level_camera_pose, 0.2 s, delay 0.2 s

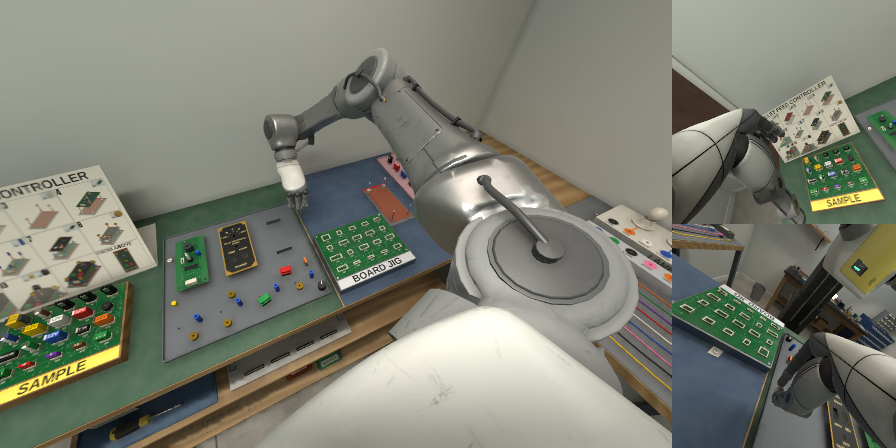R -103 539 546, 1 100 -3, 31 -3 -95, 1, tips 16 37 134, 17 62 135, 7 47 73, -10 44 65. L -598 217 107, 0 100 0, 63 0 -77, 104, tips 9 10 133, 25 -112 135, 6 -113 135, -11 -113 131. Base. Head -39 48. Camera 634, 0 75 66, 100 0 0
R474635386501600497531497405001t500500500i500500500m500500500r500500500 L351554277500600500563500423104t500500500i500500500m500500500r500500500 B500500500 E500500

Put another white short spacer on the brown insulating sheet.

R498633389501600496518496402000t501505499i500496499m500500499r500501499 E501500
